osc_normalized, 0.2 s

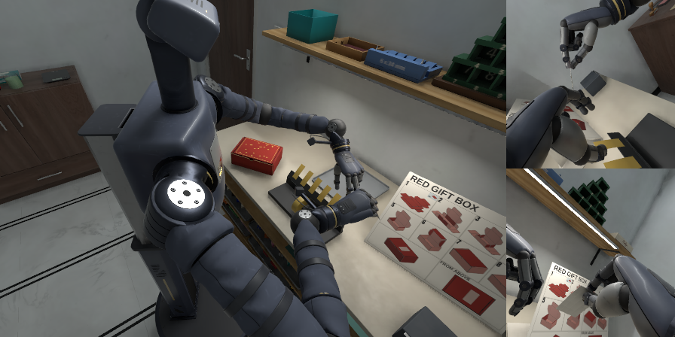R 548 -70 267, 78 26 -57, 57 8 82, 0, tips 16 43 122, 17 52 125, 6 45 63, -10 43 56, -22 41 51. L 539 57 189, 6 -30 -95, -20 93 -31, 60, tips 15 -10 124, 24 -84 125, 6 -85 125, -10 -40 66, -21 -40 59. Base. Camera 176 -498 807, 6 74 -67, 100 -6 2

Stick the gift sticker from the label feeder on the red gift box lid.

[0.000, 0.000, 0.000, 0.000, 0.000, 0.000, 1.00, 0.000, 0.000, 0.000, 0.000, 0.000, 0.000, 0.000, 0.000, 0.000, 0.000, 0.000, 0.000, 0.000, 0.000, 0.000, 0.000, 0.000, 0.000, 0.000, 0.000, 0.000, -0.24, 0.000, 0.000, 0.000, 0.000, 0.000, 0.000, 0.000, 0.000, 0.000, 0.000, 0.000, 0.000, 0.000, 0.000, 0.000, 0.000, 0.000, 0.015]
